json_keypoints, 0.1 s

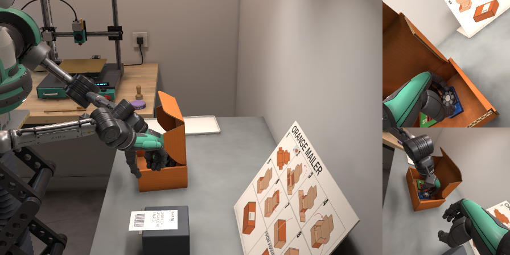R 463 -272 1001, 9 11 -99, 68 72 14, 30, tips 15 24 124, 21 69 126, 5 69 126, -13 70 121, -28 72 109. L 507 -83 892, 3 2 -100, -100 -3 -3, 35, tips 15 -21 124, 21 -70 126, 4 -71 126, -13 -65 122, -28 -66 109. Base. Camera 511 -1272 1571, 7 91 -41, 100 -8 -1
{"right": {"points": [452.3, -284.7, 1119.7, 446.1, -289.9, 997.4, 480.0, -253.7, 1004.4], "thumb": [15.5, 24.1, 124.1], "index": [21.1, 69.1, 125.6], "middle": [4.5, 69.3, 125.8], "ring": [-12.6, 70.4, 121.3], "little": [-27.7, 71.9, 109.3]}, "left": {"points": [503.2, -84.8, 1012.1, 479.6, -83.7, 891.3, 534.7, -81.9, 893.1], "thumb": [14.9, -20.7, 124.2], "index": [21.0, -70.4, 125.6], "middle": [3.7, -71.5, 125.7], "ring": [-12.8, -64.6, 121.9], "little": [-27.6, -66.4, 109.4]}, "base": [0.0, 0.0, 0.000]}

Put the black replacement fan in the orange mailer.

{"right": {"points": [452.9, -284.9, 1119.3, 445.2, -291.5, 996.7, 481.9, -252.3, 1004.3], "thumb": [15.5, 21.1, 125.1], "index": [21.1, 72.1, 125.6], "middle": [3.5, 72.3, 125.8], "ring": [-12.6, 72.4, 121.3], "little": [-27.7, 74.9, 109.3]}, "left": {"points": [503.0, -84.3, 1009.8, 486.6, -82.7, 889.2, 526.9, -81.4, 890.5], "thumb": [16.9, -32.7, 122.2], "index": [20.0, -62.4, 123.6], "middle": [3.8, -65.8, 124.2], "little": [-27.6, -66.2, 109.4]}, "base": [0.1, 0.1, 0.000]}
